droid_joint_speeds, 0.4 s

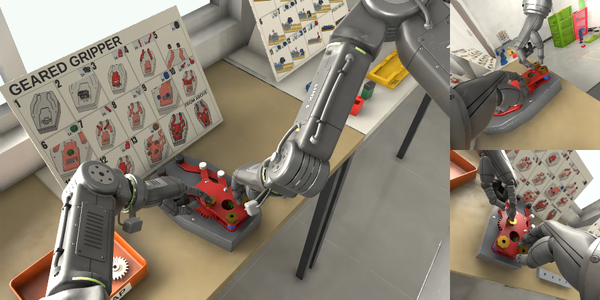R joints 116 24 -127 130 61 -76 131, 433 -85 76, -1 2 -100, 94 -33 -2, 13, tips 12 27 105, 21 50 105, 5 53 105, -8 34 52, -18 34 47. L joints 80 22 -92 64 136 -70 -65, 513 2 62, -31 -16 -94, 14 97 -21, 0, tips 27 -65 79, 24 -93 102, 4 -33 54, -8 -31 50, -19 -31 46. Torso joints 605. Base. Camera 199 316 701, 40 -56 -72, -80 -59 1

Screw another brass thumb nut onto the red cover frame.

[0.12, -0.10, -0.11, -0.02, 0.11, 0.10, 0.11, 1.00, 0.001, -0.002, 0.000, 0.000, -0.006, 0.000, 0.000, 0.000, 0.000, 0.000, 0.000, 0.000, -0.002, 0.000, 0.003, 0.00, 0.00, 0.00, 0.01, 0.00, 0.00, 0.00, 1.00, 0.000, 0.000, 0.000, -0.001, 0.000, -0.002, 0.000, 0.000, 0.000, 0.000, 0.000, 0.000, 0.000, 0.000, 0.000, 0.000, 0.000, 0.000, 0.000]
